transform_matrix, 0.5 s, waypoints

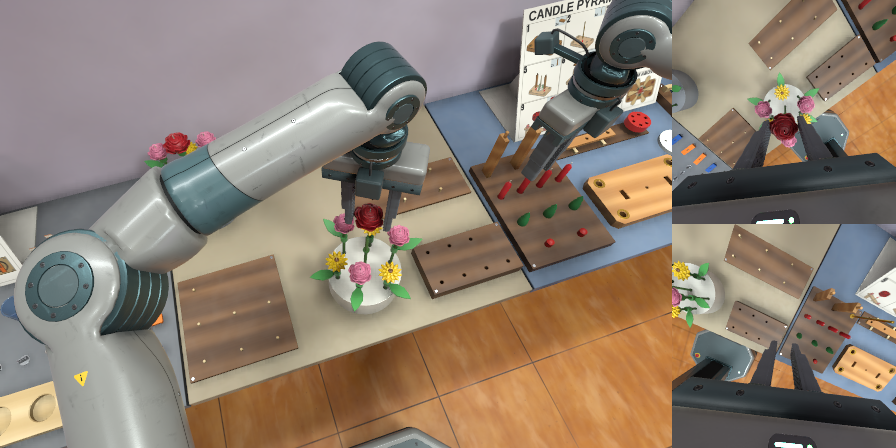R 591 -344 247, 1 0 -100, 31 -95 0, 26. L 583 -38 249, -1 1 -100, -51 -86 0, 50. Base. Camera 298 90 793, 47 -12 -88, -29 -96 -2
right matrix: 0.950 0.311 0.009 0.591 0.311 -0.950 0.002 -0.344 0.009 0.001 -1.000 0.247; gripper: 0.026
left matrix: 0.862 -0.506 -0.009 0.583 -0.506 -0.862 0.006 -0.038 -0.011 -0.001 -1.000 0.249; gripper: 0.050
base: 0.000 0.000 0.000

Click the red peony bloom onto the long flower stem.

right matrix: 0.950 0.311 0.009 0.591 0.311 -0.950 0.002 -0.343 0.009 0.001 -1.000 0.247
left matrix: 0.863 -0.505 -0.004 0.587 -0.505 -0.863 0.002 -0.043 -0.004 0.001 -1.000 0.241; gripper: 0.042
